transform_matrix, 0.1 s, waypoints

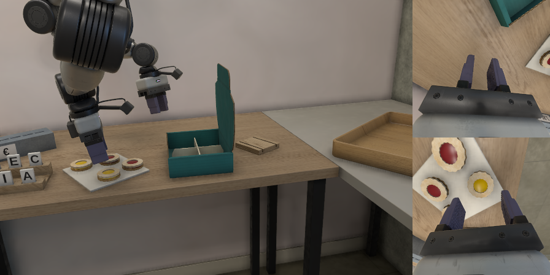R -81 -27 879, 17 -1 -98, -10 -100 0, 67. L 138 195 914, 11 -20 -97, -87 -49 0, 26. Base. Camera -139 -894 1181, 35 88 -32, 92 -39 -4
right matrix: 0.980 -0.096 0.173 -0.081 -0.095 -0.995 -0.014 -0.027 0.174 -0.003 -0.985 0.879; gripper: 0.067
left matrix: 0.482 -0.869 0.112 0.138 -0.846 -0.494 -0.198 0.195 0.228 0.001 -0.974 0.914; gripper: 0.026
base: 0.000 0.000 0.000

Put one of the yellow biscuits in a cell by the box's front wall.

right matrix: 0.980 -0.096 0.172 -0.068 -0.095 -0.995 -0.015 -0.028 0.172 -0.002 -0.985 0.831
left matrix: 0.482 -0.869 0.112 0.138 -0.846 -0.494 -0.199 0.195 0.228 0.001 -0.974 0.914
